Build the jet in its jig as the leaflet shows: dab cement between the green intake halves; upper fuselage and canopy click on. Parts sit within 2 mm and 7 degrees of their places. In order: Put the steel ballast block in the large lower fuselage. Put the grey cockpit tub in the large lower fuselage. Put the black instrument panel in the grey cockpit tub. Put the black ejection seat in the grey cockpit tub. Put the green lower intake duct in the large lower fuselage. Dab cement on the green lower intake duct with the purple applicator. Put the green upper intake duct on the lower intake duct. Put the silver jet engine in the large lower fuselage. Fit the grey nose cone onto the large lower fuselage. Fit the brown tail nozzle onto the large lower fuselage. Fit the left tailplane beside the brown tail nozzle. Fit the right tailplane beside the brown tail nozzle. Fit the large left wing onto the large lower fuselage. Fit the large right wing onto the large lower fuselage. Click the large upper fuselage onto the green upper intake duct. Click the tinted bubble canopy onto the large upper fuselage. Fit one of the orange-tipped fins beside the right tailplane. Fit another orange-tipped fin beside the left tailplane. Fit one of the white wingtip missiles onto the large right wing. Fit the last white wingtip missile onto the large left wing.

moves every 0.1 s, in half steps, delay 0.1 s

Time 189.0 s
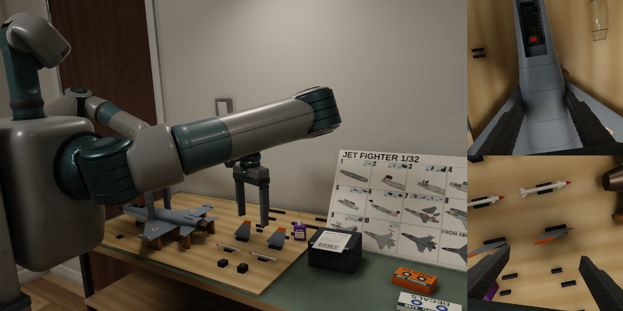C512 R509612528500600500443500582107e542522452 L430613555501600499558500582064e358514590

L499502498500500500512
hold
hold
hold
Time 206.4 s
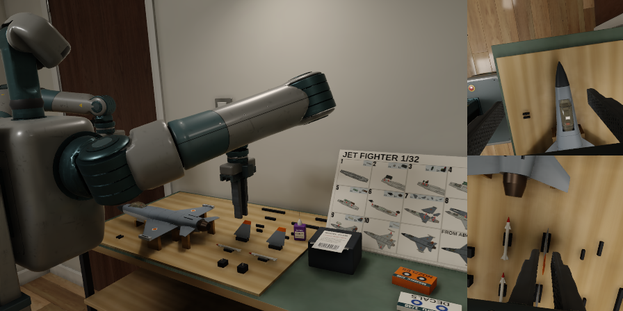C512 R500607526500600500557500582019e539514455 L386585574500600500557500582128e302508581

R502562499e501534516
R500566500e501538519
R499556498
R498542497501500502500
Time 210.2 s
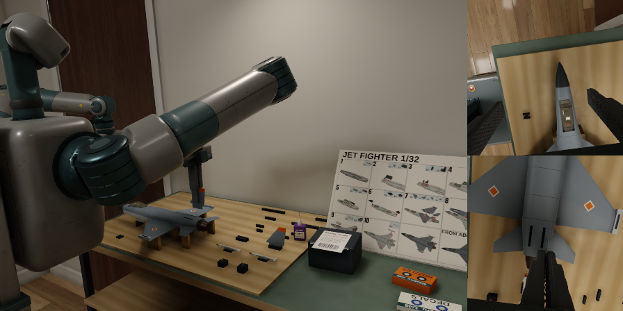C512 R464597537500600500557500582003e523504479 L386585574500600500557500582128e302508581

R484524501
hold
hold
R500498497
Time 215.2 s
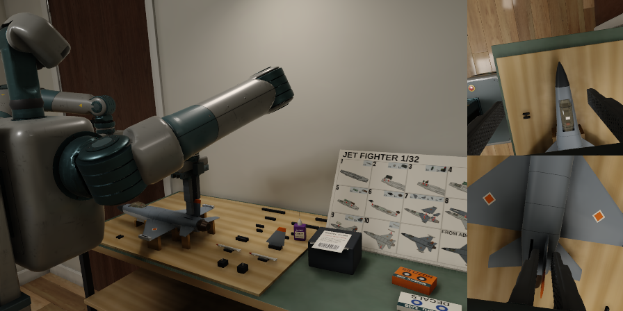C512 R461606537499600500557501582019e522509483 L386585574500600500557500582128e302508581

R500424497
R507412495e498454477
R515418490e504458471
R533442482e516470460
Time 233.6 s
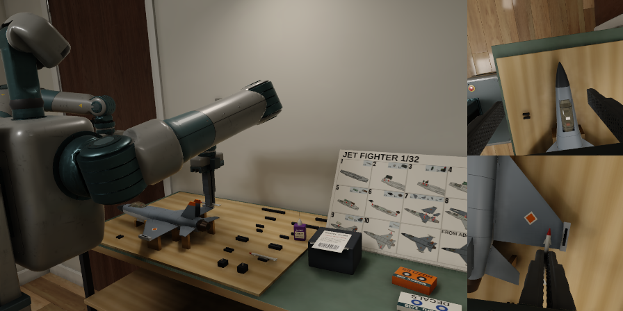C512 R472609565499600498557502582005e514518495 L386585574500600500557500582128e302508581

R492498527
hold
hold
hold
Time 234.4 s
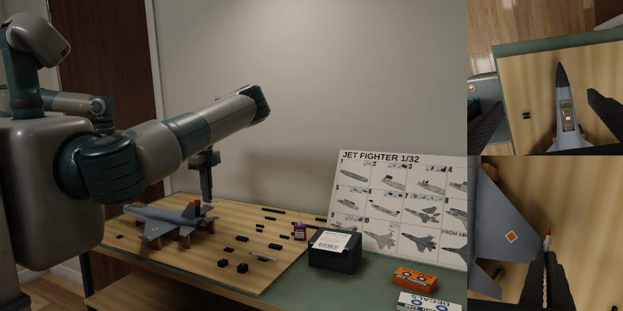C512 R470609573499600499557501582005e508520500 L386585574500600500557500582128e302507581

R500506497
R500506497
R500506497
R500506497
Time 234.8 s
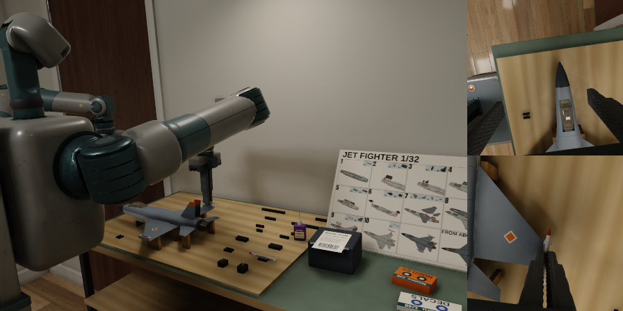C512 R470610573499600498556502583005e508521501 L386585574500600500557500582128e302507581

R500506497
R500506497
R500508497
hold
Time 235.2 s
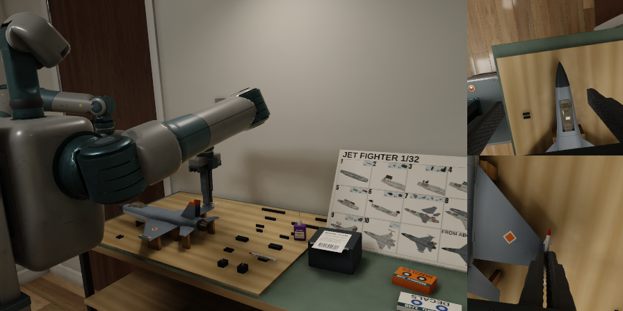C512 R470611574499600498556502583005e508522501 L386585574500600500557500582128e302507581

hold
hold
hold
hold
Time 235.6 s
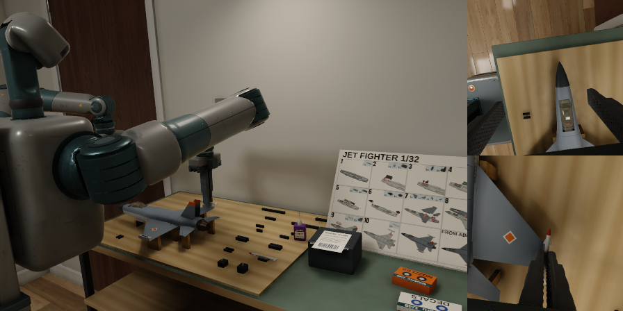C512 R470611574499600498556502583005e508522501 L386585574500600500557500582128e302508581

R499502496
R499494496
R499486496
R500482497
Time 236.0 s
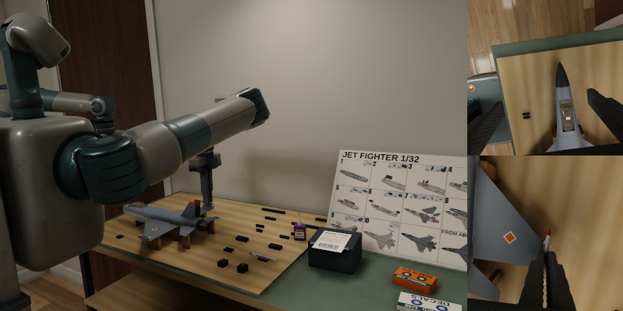C512 R470611573499600498556502583005e508522501 L386585574500600500557500582128e302508581

R500482497
hold
hold
hold
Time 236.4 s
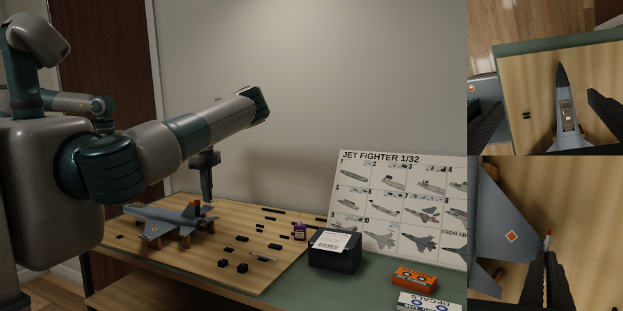C512 R470609573499600498556502583005e508520500 L386585574500600500557500582128e302507581

hold
hold
hold
R501498494
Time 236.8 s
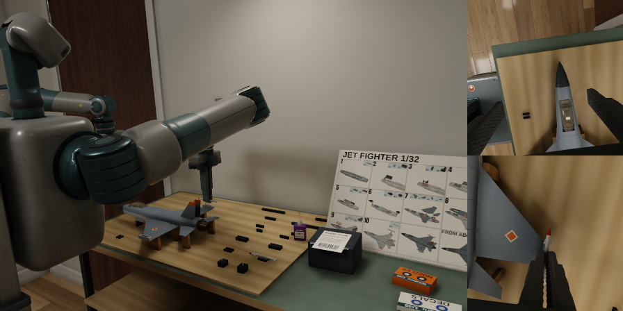C512 R470609573499600498556502583005e508520500 L386585574500600500557500582128e302507581

hold
hold
hold
hold
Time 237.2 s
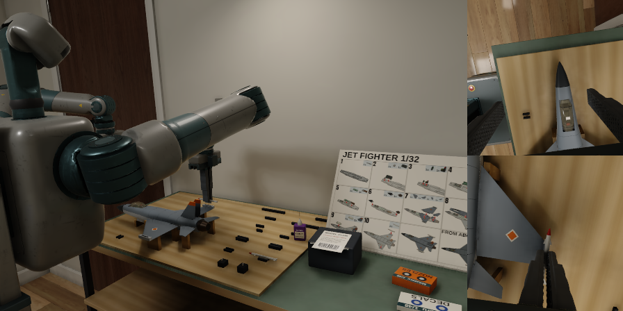C512 R470609573499600498556502583005e508520500 L386585574500600500557500582128e302507581

hold
hold
hold
R500502497500502503500
R499506498
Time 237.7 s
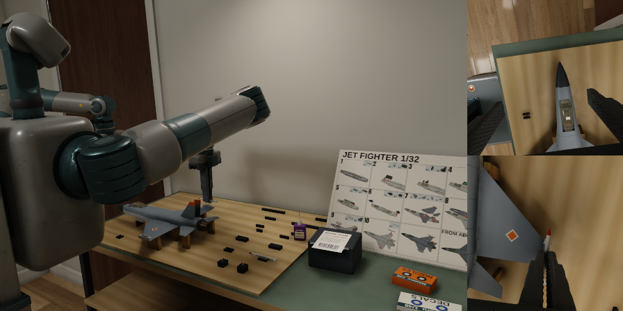C512 R470609573499600498556502583005e508520500 L386585574500600500557500582128e302507581

R499510498
R499508498498500501500
R500506497
R500506497
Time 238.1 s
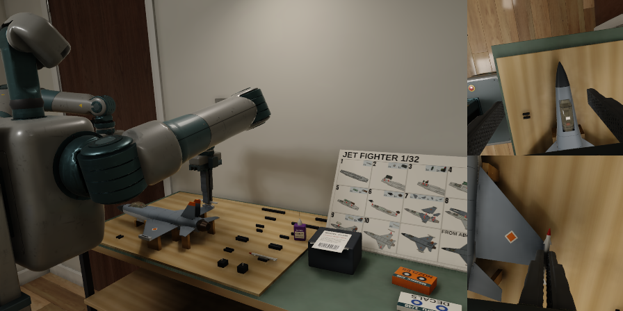C512 R470610573498600497557504582005e508522500 L386585574500600500557500582128e302507581

R500506497
R500506497
R500504497
R500504497
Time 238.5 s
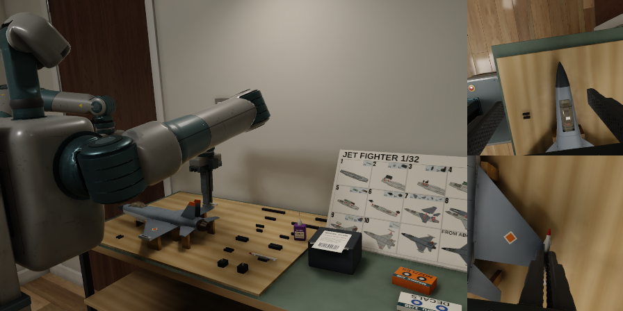C512 R470611573497600497557504582005e508523501 L386585574500600500557500582128e302507581

hold
hold
hold
hold
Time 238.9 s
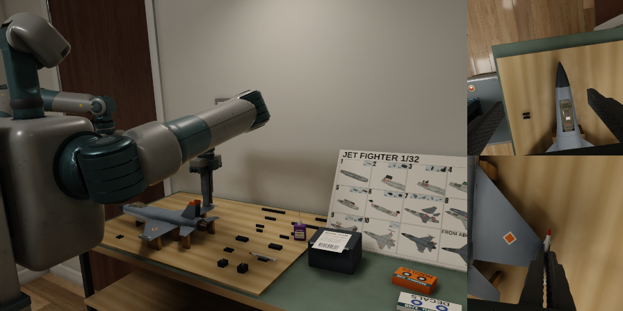C512 R470612573497600497557504582005e508523501 L386585574500600500557500582128e302507581

hold
hold
hold
R500498497500500500515
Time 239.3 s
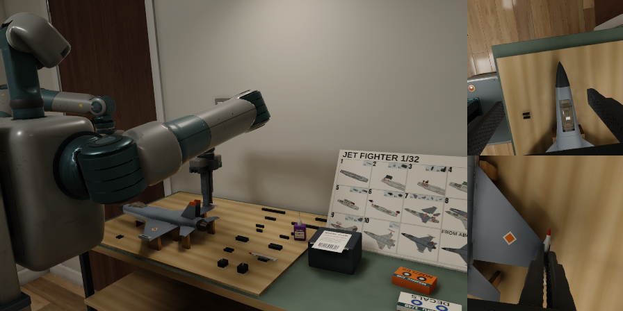C512 R470612573497600497557504582005e508523501 L386585574500600500557500582128e302507581

hold
hold
hold
R500494497
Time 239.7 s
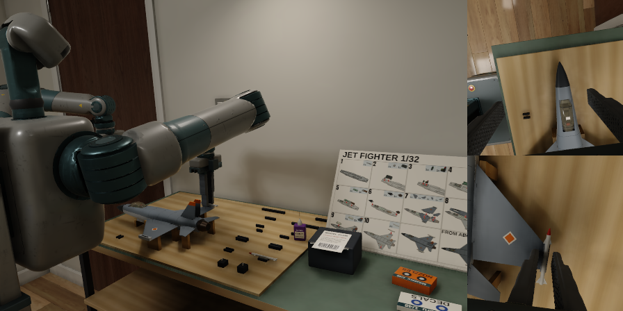C512 R470612573497600497557504582020e508523501 L386585574500600500557500582128e302507581

R500486497
R503472493
R505456487
R513452474
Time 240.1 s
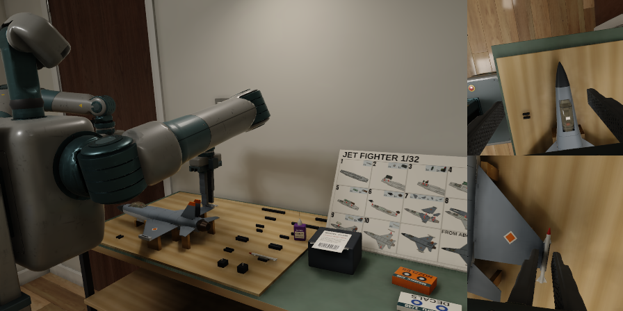C512 R470610573497600497557504582020e508522501 L386585574500600500557500582128e302507581

R524464454502500499500
R535484432
R547504411e564482431
R553516395
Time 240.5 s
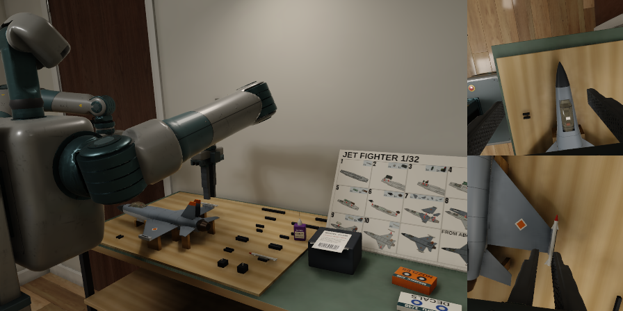C512 R473604567498600498557503582020e514517495 L386585574500600500557500582128e302507581

R559522386500500500500
R560524383
R560524383500500500500
R561522384
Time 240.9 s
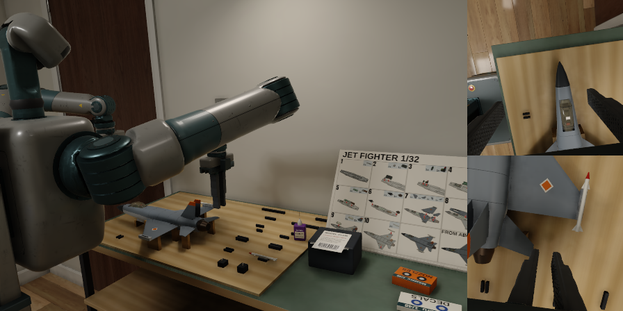C512 R483608549498600498557502582020e526516480 L386585574500600500557500582128e302508581

R561522384500500500500e558506398
R560522383
R560524383502502499500
R558524384
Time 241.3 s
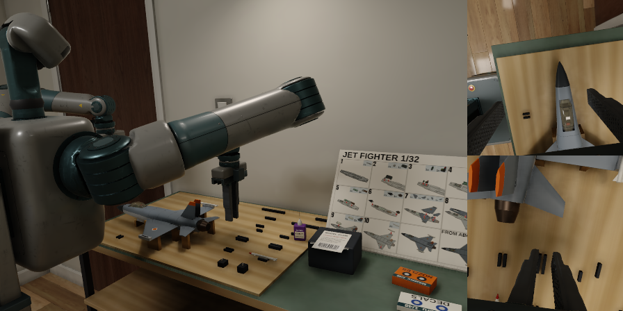C512 R493612530498600499557502582020e537516462 L386585574500600500557500582128e302508581

R558524384
R558524384e534518381
R561524384499500498500e527518381
R556522392e523518379
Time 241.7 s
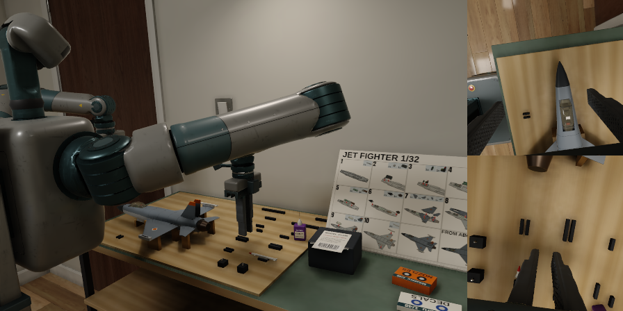C512 R504616510499600500558501582020e545520441 L386585574500600500557500582128e302508581

R548518405e514520398
R534514427
R521508456
R508502480500500500500
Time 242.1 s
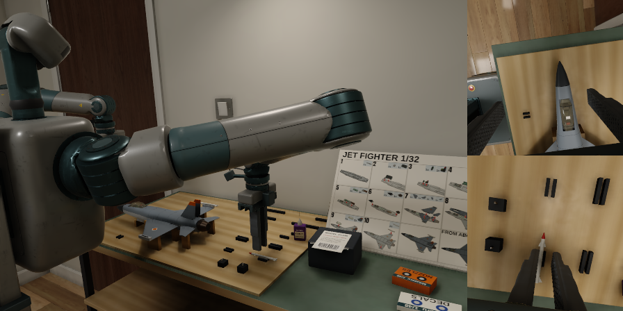C512 R512620494499600500558500582020e548523422 L386585574500600500557500582128e302508581

hold
R499498498
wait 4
R497500500
hold
hold
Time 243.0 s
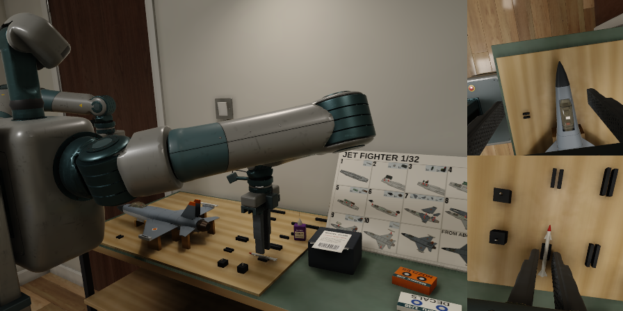C512 R513620492499600500558500582020e548524419 L386585574500600500557500582128e302508581

hold
R498512501
R498524501499500498500
R498528501
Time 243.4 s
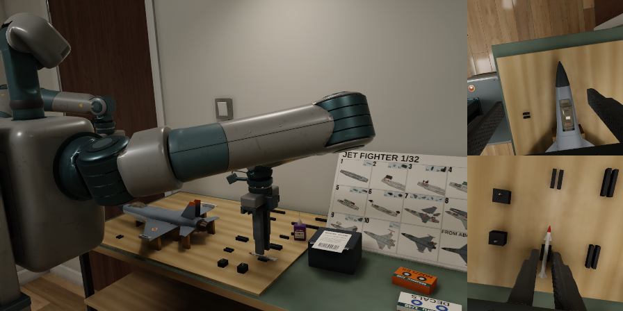C512 R513621492499600500558500582020e548524419 L386585574500600500557500582128e302508581

R498524501
hold
R499506498
hold
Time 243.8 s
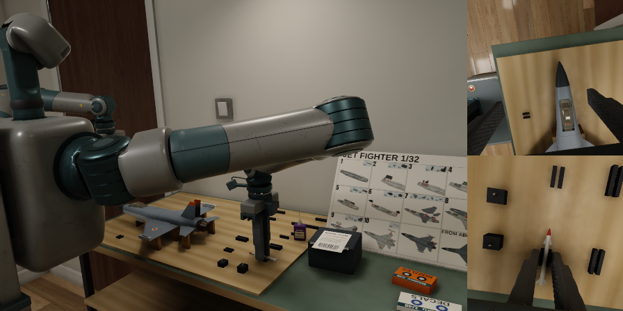C512 R513625492500600499558501582020e548526422 L386585574500600500557500582128e302508581

hold
R499498498502500499496
hold
R499498498500500500496
hold
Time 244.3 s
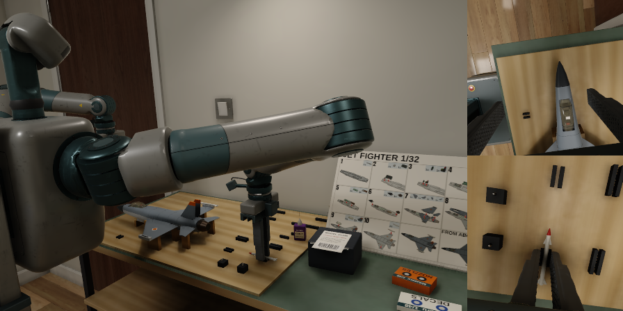C512 R513626492500600500558500582016e548526422 L386585574500600500557500582128e302508581

R500498500500500500497
hold
R499498498500500500497
hold
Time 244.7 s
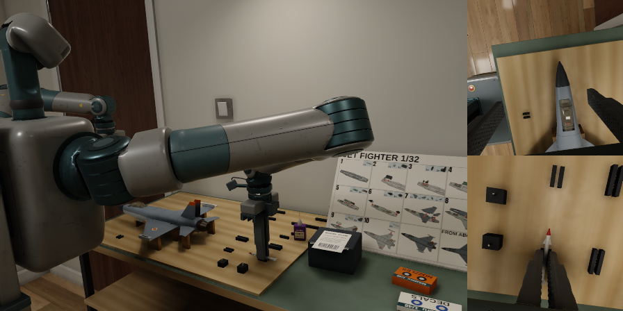C512 R513626492500600500558500582008e548526422 L386585574500600500557500582128e302508581

hold
R499488498
R494476499
R481464501
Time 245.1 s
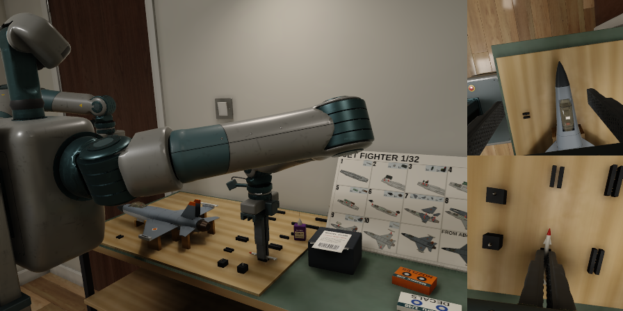C512 R513625492500600500558500582005e548526422 L386585574500600500557500582128e302508581

R463460506
R432462514e494474548
R404468520e489470578
R383474525e483470602
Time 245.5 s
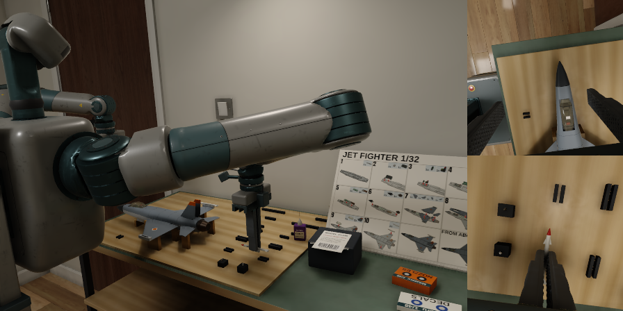C512 R506619494500600500558500582005e548523424 L386585574500600500557500582128e302508581

R375478527e477474614
R372478526e470476621
R371476524e461476625
R371476524e453476628
